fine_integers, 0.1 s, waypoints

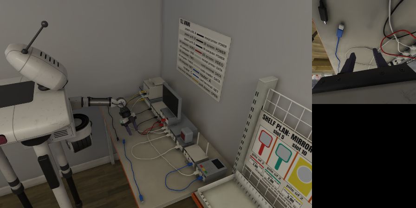R 584 246 881, 21 -37 -90, 88 48 1, 52. Base. Camera 280 -862 1850, 33 77 -55, 92 -39 0
58398,24594,88105,14039,23566,-3073,5178,0,0,0

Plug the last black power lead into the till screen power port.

56483,26048,87889,15299,22834,-3348,5178,15,-48,3
